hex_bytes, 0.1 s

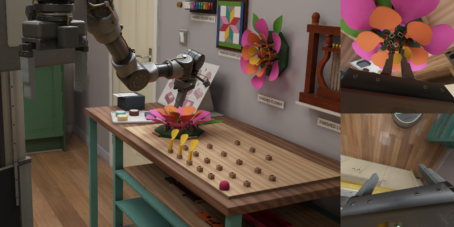R -206 172 908, 0 100 0, 59 0 81, 110. L 47 452 2073, -26 95 18, -48 3 -88, 22. Base. Camera 1432, 1 23 97, 100 -2 0

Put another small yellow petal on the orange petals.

80080080080080080000083A83C7BE8807D88D9CD8800800800
